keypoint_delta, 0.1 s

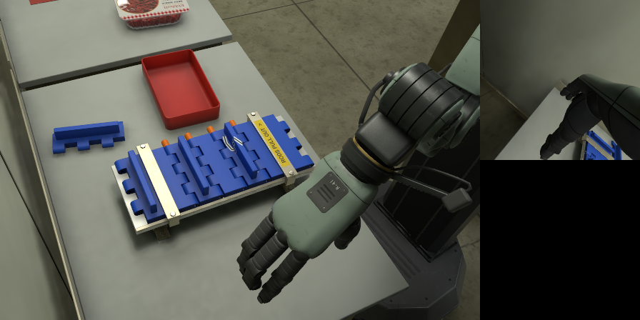R 135 589 290, 0 100 0, -84 0 -55, 115, tips 19 -13 148, 27 125 149, 5 126 150, -16 126 145. Camera 822, 6 78 62, 100 -8 0

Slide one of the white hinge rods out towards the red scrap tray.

R500518500
